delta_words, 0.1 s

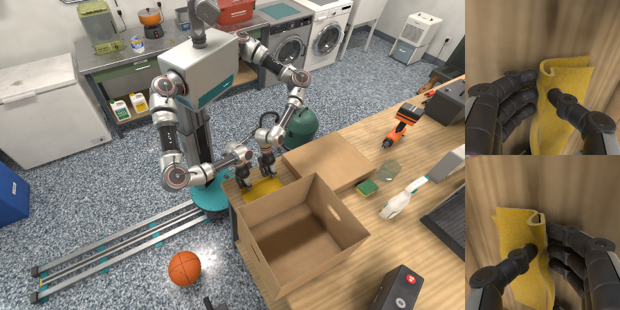R 39 1083 676, 24 91 -33, -45 41 80, 10, tips 0 -15 145, 23 14 147, 0 13 146, -23 14 147. L 167 1083 751, 17 91 -37, 47 -41 -78, 10, tips 0 15 145, 23 -15 147, 0 -13 147, -23 -14 147. Base. Camera 2015, -3 77 64, 100 3 0

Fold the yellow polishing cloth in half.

R right 0 tipaway 0 open 5t500498501i500502500m500503501r500501500 L right 0 open 5t500504501i500498499m500497500r500498500 B500500500
